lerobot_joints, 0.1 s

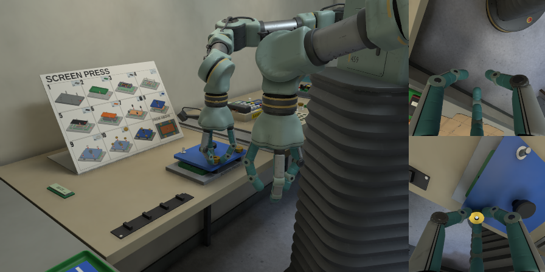R joints 86 11 -103 86 -120 90 7, 503 -6 859, 0 0 -100, -74 -67 0, 21, tips 0 -19 146, 17 10 146, -15 10 146. L joints 109 51 -124 112 -109 80 -130, 452 291 921, 0 0 -100, -96 -29 0, 36, tips 0 26 146, 23 -13 147, -23 -13 147. Torso joints 375. Base. Camera 675 832 1229, -16 -93 -34, -99 16 0
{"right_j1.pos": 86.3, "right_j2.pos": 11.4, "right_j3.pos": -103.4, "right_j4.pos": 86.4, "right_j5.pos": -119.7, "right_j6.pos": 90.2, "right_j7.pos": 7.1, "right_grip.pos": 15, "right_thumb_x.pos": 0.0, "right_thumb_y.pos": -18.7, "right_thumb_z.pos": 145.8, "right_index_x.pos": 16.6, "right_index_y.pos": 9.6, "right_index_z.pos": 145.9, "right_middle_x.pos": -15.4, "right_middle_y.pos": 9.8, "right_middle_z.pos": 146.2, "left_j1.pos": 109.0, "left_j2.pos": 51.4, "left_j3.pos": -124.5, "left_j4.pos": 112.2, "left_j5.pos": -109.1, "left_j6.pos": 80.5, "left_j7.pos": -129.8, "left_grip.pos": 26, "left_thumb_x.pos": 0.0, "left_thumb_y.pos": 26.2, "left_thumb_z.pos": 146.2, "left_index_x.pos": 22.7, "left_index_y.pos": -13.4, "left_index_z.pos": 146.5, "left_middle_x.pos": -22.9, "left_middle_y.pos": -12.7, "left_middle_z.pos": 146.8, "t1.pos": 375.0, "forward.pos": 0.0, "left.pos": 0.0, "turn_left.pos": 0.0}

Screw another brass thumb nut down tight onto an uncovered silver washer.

{"right_j1.pos": 83.3, "right_j2.pos": 12.0, "right_j3.pos": -98.7, "right_j4.pos": 86.3, "right_j5.pos": -124.8, "right_j6.pos": 95.3, "right_j7.pos": 44.0, "right_grip.pos": 5, "right_thumb_x.pos": 0.0, "right_thumb_y.pos": -9.7, "right_thumb_z.pos": 141.8, "right_index_x.pos": 3.0, "right_index_y.pos": 3.5, "right_index_z.pos": 139.1, "right_middle_x.pos": -2.9, "right_middle_y.pos": 0.4, "right_middle_z.pos": 139.4, "left_j1.pos": 109.0, "left_j2.pos": 51.4, "left_j3.pos": -124.5, "left_j4.pos": 112.2, "left_j5.pos": -109.1, "left_j6.pos": 80.5, "left_j7.pos": -129.8, "left_grip.pos": 26, "left_thumb_x.pos": 0.0, "left_thumb_y.pos": 26.7, "left_thumb_z.pos": 146.2, "left_index_x.pos": 22.7, "left_index_y.pos": -13.6, "left_index_z.pos": 146.5, "left_middle_x.pos": -22.9, "left_middle_y.pos": -12.7, "left_middle_z.pos": 146.4, "t1.pos": 375.0, "forward.pos": 0.0, "left.pos": 0.0, "turn_left.pos": 0.0}
